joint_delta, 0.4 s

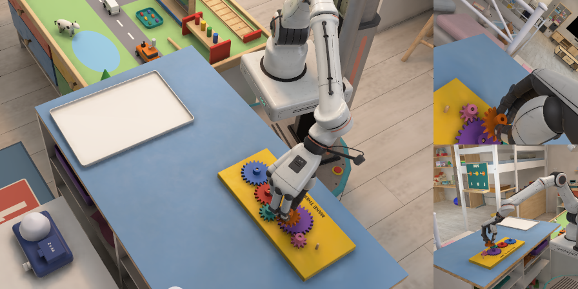R joints -72 25 89 -55 55 61, 358 625 103, 2 2 -100, 94 35 2, 13, tips 22 51 176, 34 88 178, 9 82 178, -14 61 79, -31 59 72. Torso joints 377. Camera 949 1374 1455, -28 -58 -77, -93 37 5

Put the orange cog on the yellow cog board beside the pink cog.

R449596359497564487487t501509497i499493498m500498499r500500500l501500501
